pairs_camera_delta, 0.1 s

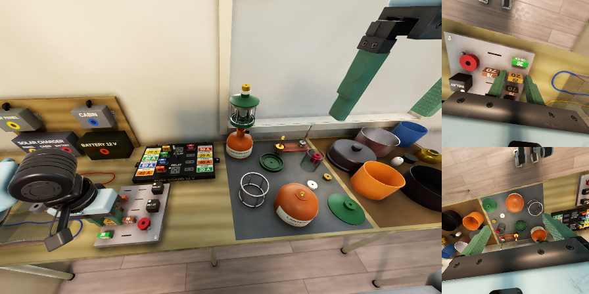R 210 -51 188, 0 73 68, -100 6 -6, 110. L -300 201 399, 0 73 68, -100 5 -6, 39. Base. Camera 453, 0 -73 -68

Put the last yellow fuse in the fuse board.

R: position x=+0 y=+0 z=+0 | L: position x=+0 y=+0 z=+0 grip=-39 | base forward=+0 left=+0 turn_left=+0.0
